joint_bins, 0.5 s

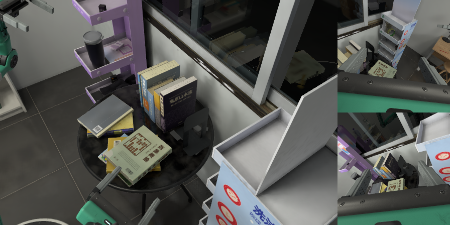R joints 25 82 24 128 -86 58 42, 477 -360 534, 86 46 -21, 36 -85 -38, 98. L joints 86 48 -16 106 -77 89 13, 494 251 635, 52 -78 -34, -82 -57 6, 110. Torso joints 500. Camera 373 -647 1118, 37 55 -75, 83 -56 -1

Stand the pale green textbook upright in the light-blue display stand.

124 109 62 137 109 62 151 213 128 128 128 128 128 128 128 255 128
